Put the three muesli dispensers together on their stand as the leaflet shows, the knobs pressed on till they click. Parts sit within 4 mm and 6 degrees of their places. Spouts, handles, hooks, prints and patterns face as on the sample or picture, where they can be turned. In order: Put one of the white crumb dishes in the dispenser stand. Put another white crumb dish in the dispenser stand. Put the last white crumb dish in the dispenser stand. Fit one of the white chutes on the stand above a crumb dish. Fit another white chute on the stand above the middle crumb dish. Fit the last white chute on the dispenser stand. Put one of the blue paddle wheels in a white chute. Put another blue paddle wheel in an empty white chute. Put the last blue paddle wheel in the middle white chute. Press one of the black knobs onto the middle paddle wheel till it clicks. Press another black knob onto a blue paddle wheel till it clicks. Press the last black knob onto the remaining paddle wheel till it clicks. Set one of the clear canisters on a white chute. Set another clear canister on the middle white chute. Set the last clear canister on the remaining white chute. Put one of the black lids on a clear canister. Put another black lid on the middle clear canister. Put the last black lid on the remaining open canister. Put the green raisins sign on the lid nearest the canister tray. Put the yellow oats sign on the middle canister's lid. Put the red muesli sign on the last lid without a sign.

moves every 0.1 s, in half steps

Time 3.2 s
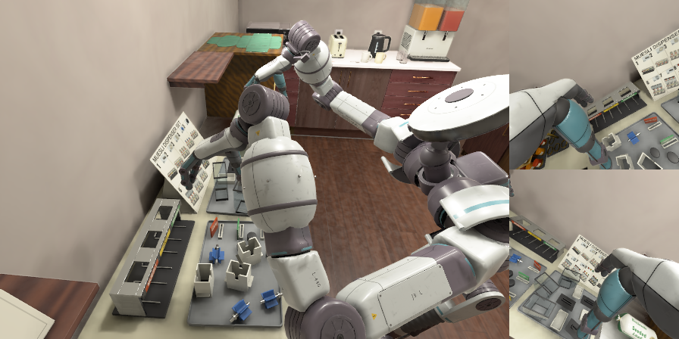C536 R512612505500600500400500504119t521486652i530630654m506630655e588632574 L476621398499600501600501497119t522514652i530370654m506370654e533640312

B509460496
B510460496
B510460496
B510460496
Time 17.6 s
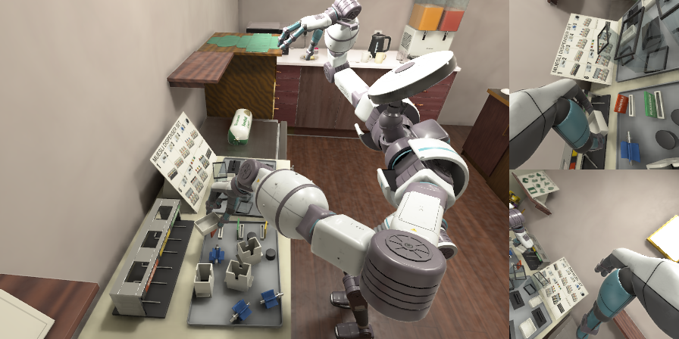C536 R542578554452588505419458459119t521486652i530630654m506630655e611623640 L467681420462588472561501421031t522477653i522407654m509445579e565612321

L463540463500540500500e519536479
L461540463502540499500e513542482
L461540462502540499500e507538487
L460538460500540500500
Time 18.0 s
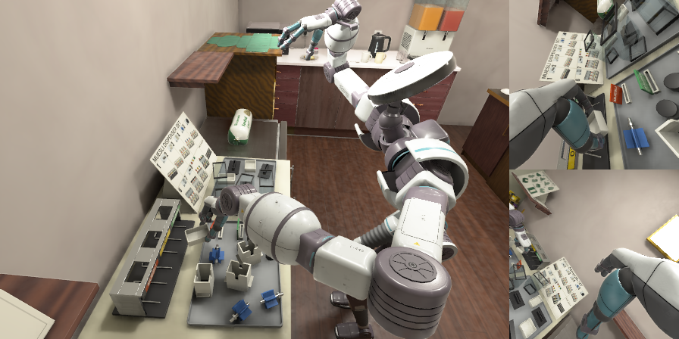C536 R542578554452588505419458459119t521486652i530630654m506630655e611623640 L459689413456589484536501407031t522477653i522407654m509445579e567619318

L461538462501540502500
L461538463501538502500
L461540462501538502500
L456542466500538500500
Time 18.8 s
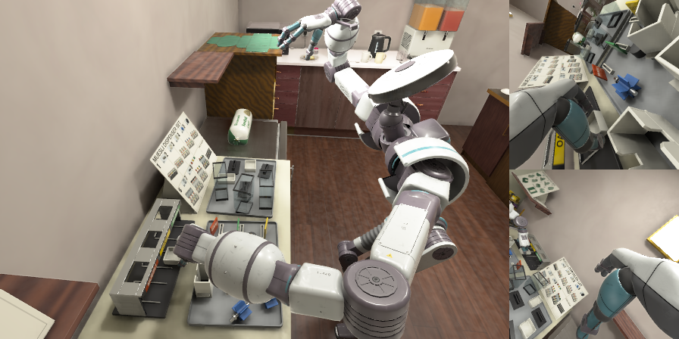C536 R542578554452588505419458459119t521486652i530630654m506630655e612622640 L441705402453588504494502400031t522477653i522407654m509445579e558633322

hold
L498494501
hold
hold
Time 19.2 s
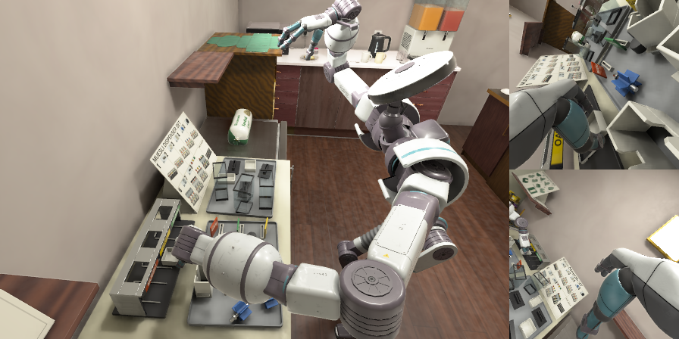C536 R542578554452588505419458459119t521486652i530630654m506630655e611623640 L440706402453588504493501400031t522477653i522407654m509445579e557635323

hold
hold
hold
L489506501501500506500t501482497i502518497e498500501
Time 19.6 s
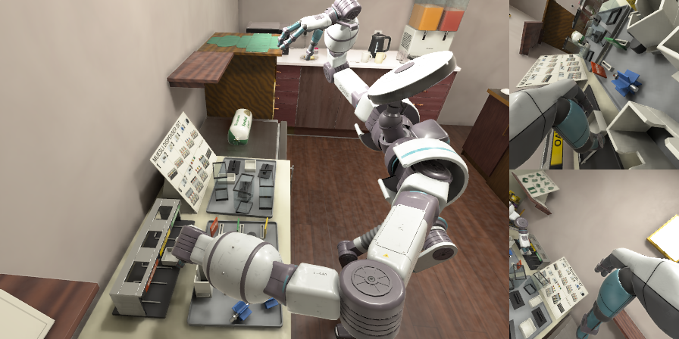C536 R542578554452588505419458459119t521486652i530630654m506630655e611623640 L440706402453588504493501400031t522477653i522407654m509445579e557635323

Re500500500 L476512501502502513500t500494499i501506499e492504506
L461516502503502519500t500501500i500500501e490518507
L451512505503500523500t500499500i500501500
L451518505502500521500t500499500i500501500
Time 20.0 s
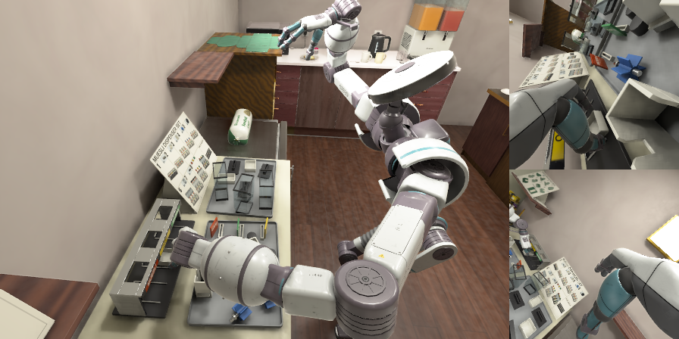C536 R542578554452588505419458459119t521486652i530630654m506630655e611623640 L433709402443582506492501400034t522479653i521405655m509445579e555638324

L453504504501500520500
L463502503
L476502501t500497500
L487500502t500496500i500504500m500501513
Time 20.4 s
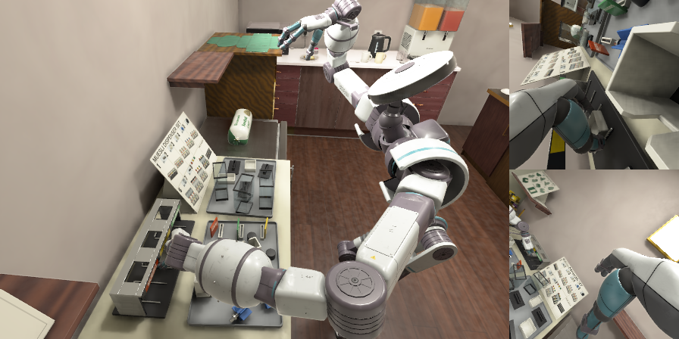C536 R542578554452588505419458459119t521486652i530630654m506630655e611623640 L425709403436577506492501400034t521479653i521406655m509445579e552641327

Lm500501510
L500500500m500500506
Lm500499498
hold
hold
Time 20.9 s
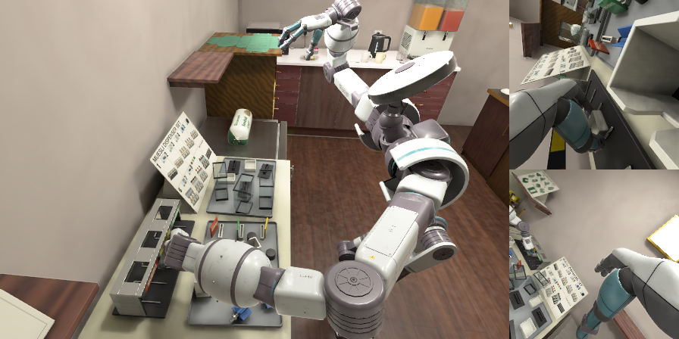C536 R542578554452588505419458459119t521486652i530630654m506630655e611623640 L424709403436577506492501400034t522479653i521405655m509445587e552641327

Lt500498500i500502500
Lt500499500i500499500m500500501
Lt500501500
Li500499500
Lt500502500i500499500
Lt500502500i500499500
Lt500505500i500495500
Lt500508500i500492500m500500503
Lt500510500i500490500m500500504
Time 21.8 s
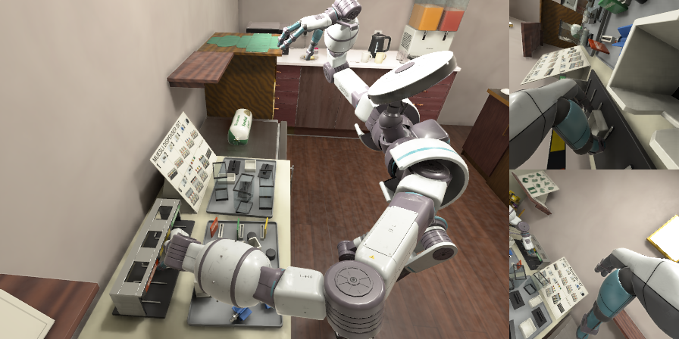C536 R542578554452588505419458459119t521486652i530630654m506630655e611623640 L424709403436577506492501400044t521486654i521398655m509445589e552641327

Lm500500504
Lm500500503
hold
L509494500
L526480498499500503500e521478483
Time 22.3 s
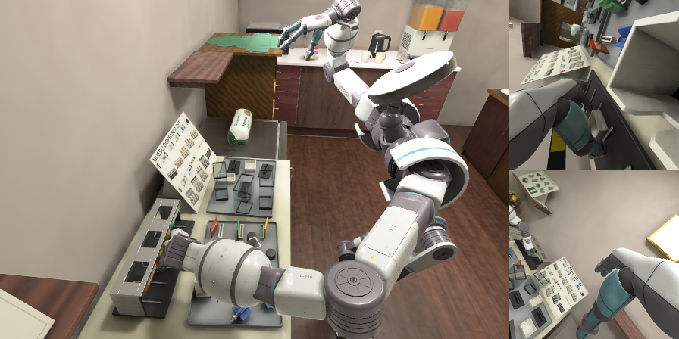C536 R542578554452588505419458459119t521486652i530630654m506630655e611623640 L425709403436577506492501400052t521491654i521393655m509445593e552641326

L547460495499498498500
L563436491499498489500
L570424501498498479500
L568416520498494474500e522442487
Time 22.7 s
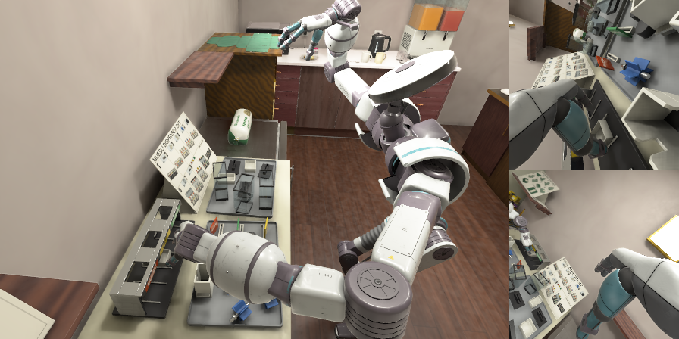C536 R543578554452588505419458459119t521486652i530630654m506630655e611623640 L437698402441580504493501400052t521491654i521393655m509445593e560633321

L559422546499486476500e508440498
L548434574500478482500e498438510
L540442594501472488500e488434520
L539450599500470491500e482430527
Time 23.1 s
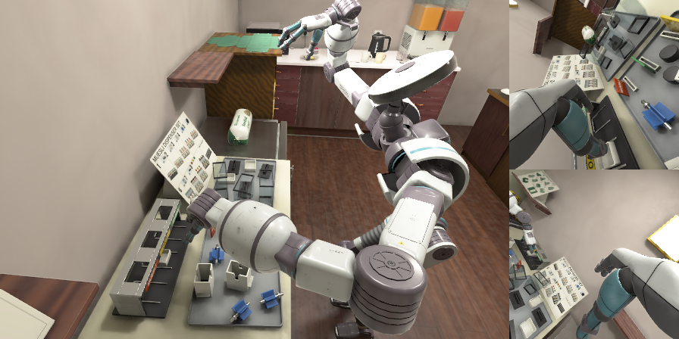C536 R542578554452588505419458459119t521486652i530630654m506630655e611623640 L448684415451587497508501400052t521491654i521393655m509445593e560620322

L537448600502470495500e476426537
L537452600502470495500e474424542
L538456602502470495500e464444549
L536462603502468495500e460462549
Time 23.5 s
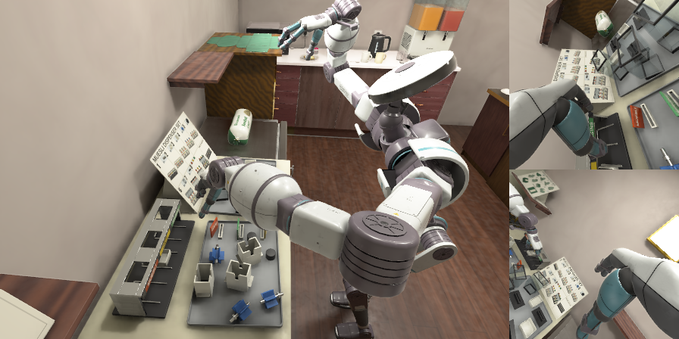C536 R542578554452588505419458459119t521486652i530630654m506630655e611623640 L455674436456589488529501404052t521491654i521393655m509445593e554606331

L535468605504468494500e454464559
L536474607504468494500e452454569
L539482608502468495500e448454580
L540490610503468496500e446460588
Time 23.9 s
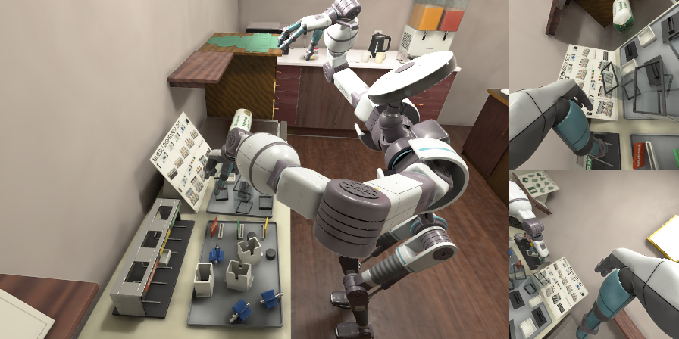C536 R542578554452588505419458459119t521486652i530630654m506630655e610623640 L463669458464591480550501413052t521491654i521393655m509445593e544597345

L538496611503470496500e446462597
L537498609503470496500e447464605
L537500609503470496500e450468610
L537500609505468497500e454472617
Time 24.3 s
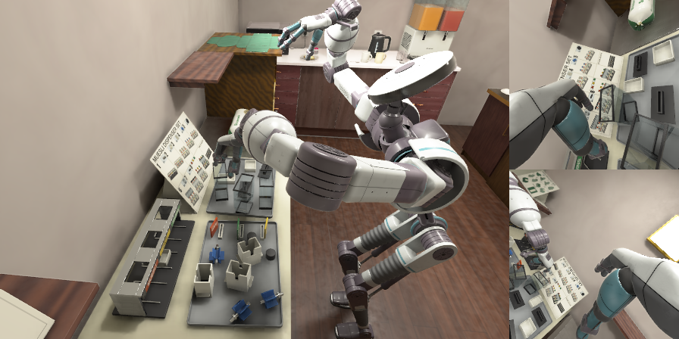C536 R542578554452588505419458459119t521486652i530630654m506630655e610623640 L471668480471592475568501426052t521491654i521393655m509445593e533590366

L537502609505468497500e458476622
L537508609504470498500e463480626
L538518606504470498500e467488631
L537526605504468500500e472496631
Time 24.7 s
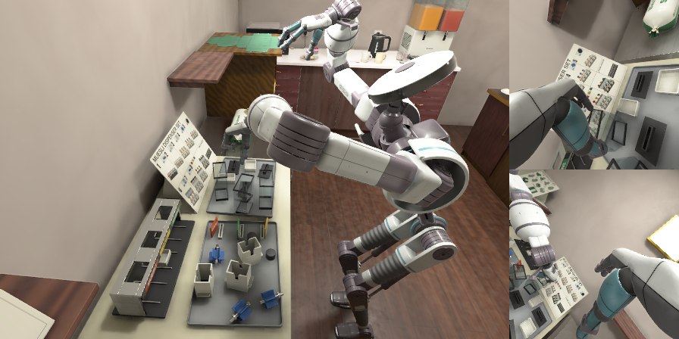C536 R542578554452588505419458459119t521486652i530630654m506630655e611623640 L479670503479594472583501444052t521491654i521393655m509445593e525586392

L535538601504468500500e474508632
L531546598504468500500e479518632
L531556594505470497500e483528627
L532560591505470497500e489534624
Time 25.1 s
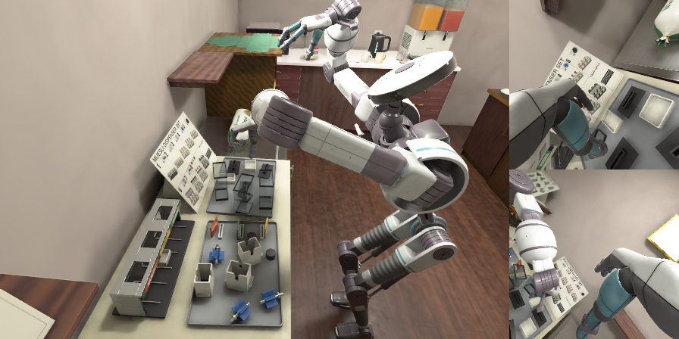C536 R542578554452588505419458459119t521486652i530630654m506630655e610623640 L486679523487595472593502464052t521491654i521393655m509445593e520589419

L531562589504470500500e493540624
L531564589504470500500e488570614
L531564589504470500500e480612598
L531566588506470499500e478642585
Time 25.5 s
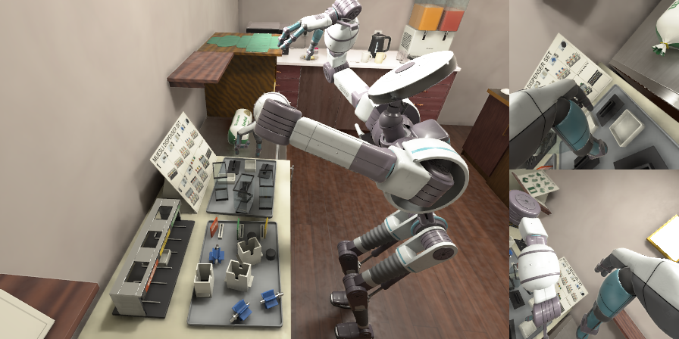C536 R543578554452588505419458459119t521486652i530630654m506630655e610623640 L493692542495596473599501486052t521491654i521393655m509445593e517604442

L524562571504476500500e487640572
L515552544503486501500e493610544
L507538519501494502500e496574518
hold
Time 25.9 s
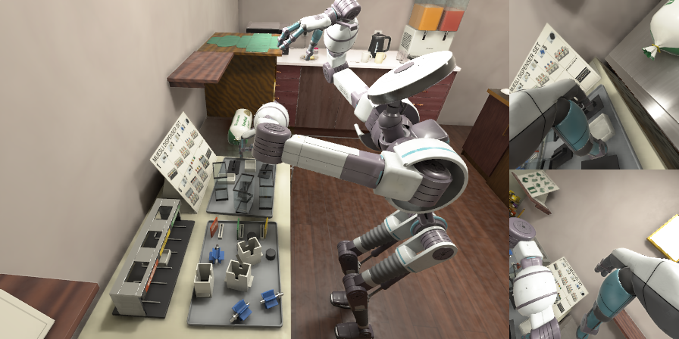C536 R542578554452588505419458459119t521486652i530630654m506630655e610623640 L496703553499597475600501498052t521491654i521393655m509445593e515627453

hold
hold
hold
hold
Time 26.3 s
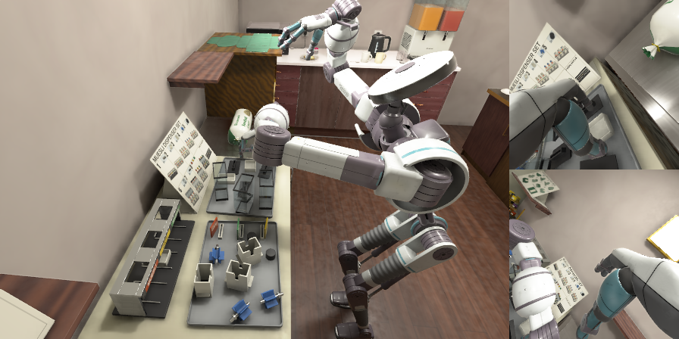C536 R542578554452588505419458459119t521486652i530630654m506630655e610623640 L497704553498597475600502498052t521491654i521393655m509445593e515628453

hold
hold
L497516499502500499500t500498500e496528491
L494530496501500497500t500495500i500503500e494558492
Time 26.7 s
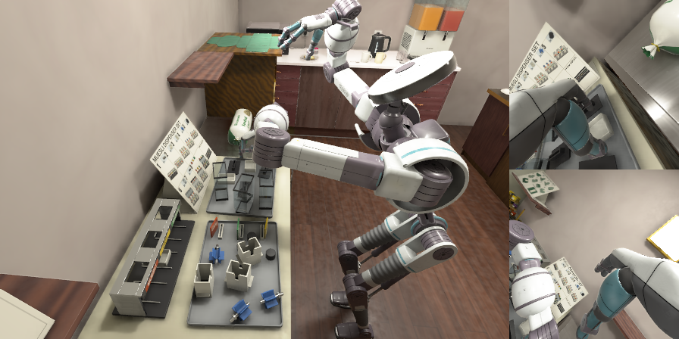C536 R543578554452588505419458459119t521486652i530630654m506630655e610623640 L496706552498597475600501498051t521491653i521393655m509445593e515630452

L494542496t500491500i500506500e495574489
L496536500t500489500i500509500e497568490
L500524500t500490500i500510500e499544494
Lt500492500i501510500
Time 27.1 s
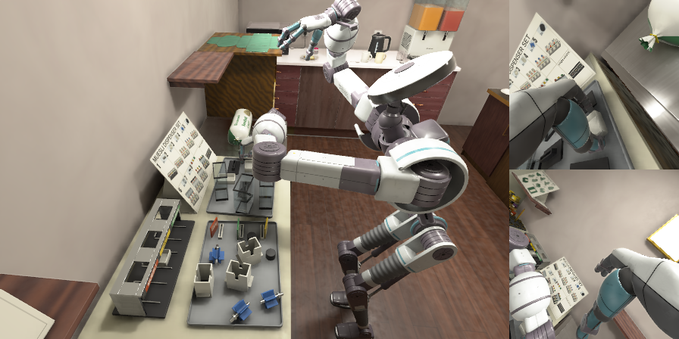C536 R542578554452588505419458459119t521486652i530630654m506630655e610623640 L495712552500597475600500498035t521480654i521403655m509445593e514643451

Lt500496499i500505499m500500499
Lt501488498i502513498m500500496
Lt502479496i503521496
Lt502477496i503522496m500500496
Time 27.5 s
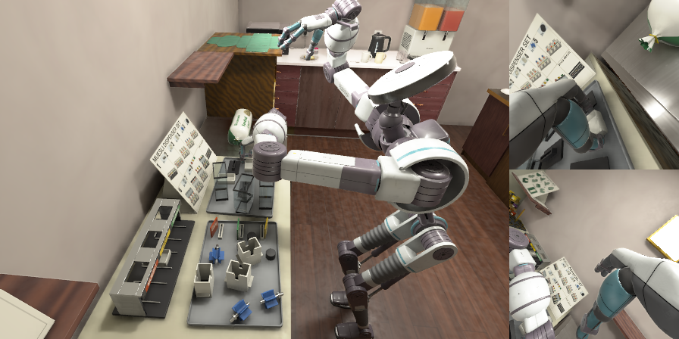C536 R542578554452588505419458459119t521486652i530630654m506630655e610623640 L496712552499597475600500498031t522477653i522407655m509445589e514643451

Lt502476495i503524495m500500496
Lt502476495m500500496
L500496500m500500496
L500478500500502500500m500500496
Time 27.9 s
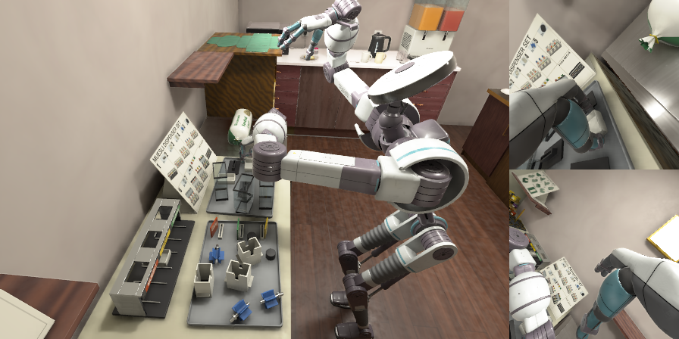C536 R542578554452588505419458459119t521486652i530630654m506630655e610623640 L496711552499597475600500498030t522477653i522407655m509445584e514643451

L499454494
L491432469500508500500m500500496
L485420443500514500500e483450426
L477416424500520500500e483440408
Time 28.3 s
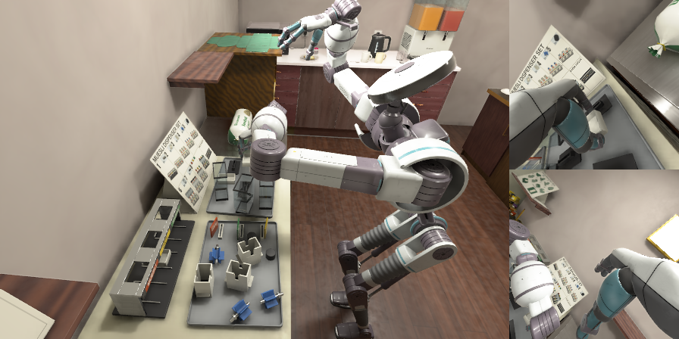C536 R542578554452588504419458459119t521486652i530630654m506630655e611623640 L494697545497597476600501491030t522477653i522407655m509445580e512636443

L477416418500522500500m500499498e486444397
L477420418499522498500e492450394
L477422418499522498500e497456392
L477420418499522498500e503456395
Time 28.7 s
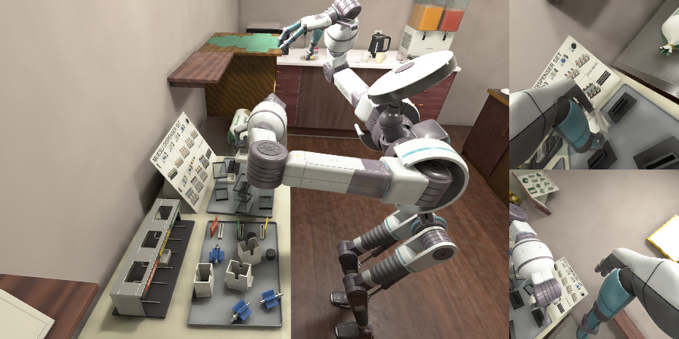C536 R542578554452588505419458459119t521486652i530630654m506630655e611623640 L489680528493597476597501474031t522477653i522407655m509444579e510625421

L477420415499522498500e509460393
L478418417500520500500e513464393
L476420416500520500500e519466394
L477428413499522498500
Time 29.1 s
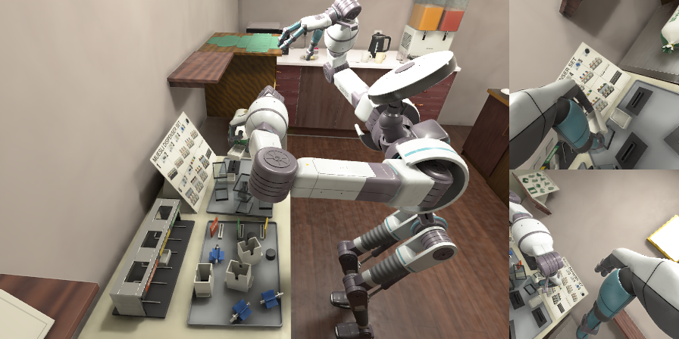C536 R542578554452588505419458459119t521486652i530630654m506630655e611623640 L484664510489597477592501460031t522477653i522407655m509444579e513618399

L477430409499524498500
L479446401499524498500
L478456394500522500500e541498381
L480472389500522500500e546506383
